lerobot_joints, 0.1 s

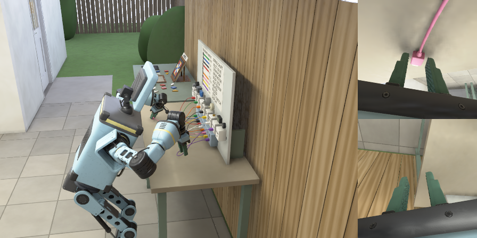R joints 152 70 -89 120 -69 101 -148, 411 -321 252, 20 8 -98, -37 93 0, 30. L joints 111 92 -91 93 -112 103 -47, 318 685 22, -35 37 -86, -73 -68 1, 30. Torso joints 380. Base. Camera 156 -1918 1160, 13 90 -41, 99 -14 0
{"right_j1.pos": 152.3, "right_j2.pos": 69.7, "right_j3.pos": -88.8, "right_j4.pos": 119.7, "right_j5.pos": -69.4, "right_j6.pos": 101.3, "right_j7.pos": -148.4, "right_grip.pos": 27, "left_j1.pos": 111.2, "left_j2.pos": 91.9, "left_j3.pos": -90.8, "left_j4.pos": 93.2, "left_j5.pos": -111.9, "left_j6.pos": 103.3, "left_j7.pos": -46.7, "left_grip.pos": 27, "t1.pos": 379.5, "forward.pos": 0.0, "left.pos": 0.0, "turn_left.pos": 0.0}

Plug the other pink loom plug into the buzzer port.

{"right_j1.pos": 152.3, "right_j2.pos": 69.7, "right_j3.pos": -88.8, "right_j4.pos": 119.7, "right_j5.pos": -69.5, "right_j6.pos": 101.3, "right_j7.pos": -148.4, "right_grip.pos": 27, "left_j1.pos": 111.2, "left_j2.pos": 91.8, "left_j3.pos": -90.8, "left_j4.pos": 93.0, "left_j5.pos": -111.7, "left_j6.pos": 103.4, "left_j7.pos": -46.4, "left_grip.pos": 0, "t1.pos": 379.5, "forward.pos": 0.0, "left.pos": 0.0, "turn_left.pos": 0.0}
